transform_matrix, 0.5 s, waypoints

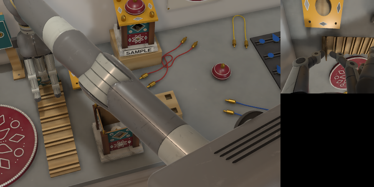R 770 202 905, -12 3 -99, -96 23 12, 13, tips 0 -19 176, 30 125 157, 0 17 178, -30 122 159. Base. Camera -81 334 1931, 50 -29 -82, -49 -87 1
matrix: -0.235 -0.964 -0.120 0.770 -0.972 0.234 0.026 0.202 0.003 0.122 -0.992 0.905; gripper: 0.013; thumb: 0.000 -0.019 0.176; index: 0.030 0.125 0.157; middle: 0.000 0.017 0.178; ring: -0.030 0.122 0.159
base: 0.000 0.000 0.000

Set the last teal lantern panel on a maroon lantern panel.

matrix: -0.235 -0.965 -0.119 0.770 -0.972 0.233 0.027 0.202 0.002 0.122 -0.993 0.887; gripper: 0.008; thumb: 0.000 -0.014 0.176; middle: 0.000 0.014 0.178; ring: -0.030 0.125 0.156
